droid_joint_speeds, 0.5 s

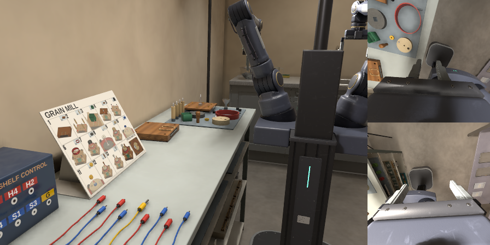R joints -7 9 16 84 -21 95 23, 403 -190 399, 0 0 -100, 0 -100 0, 110. L joints -19 -12 -18 109 -23 83 16, 305 311 320, 0 -1 -100, 20 -98 1, 38. Torso joints 590. Base. Camera -1403 82 474, 90 33 -27, 35 -94 0

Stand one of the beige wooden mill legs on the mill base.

[0.00, 0.00, 0.00, -0.01, 0.00, 0.01, 0.00, 0.00, 0.23, -0.03, -0.61, -0.07, -0.09, -0.25, -0.60, 0.65, -0.002, 0.000, 0.000, 0.000]
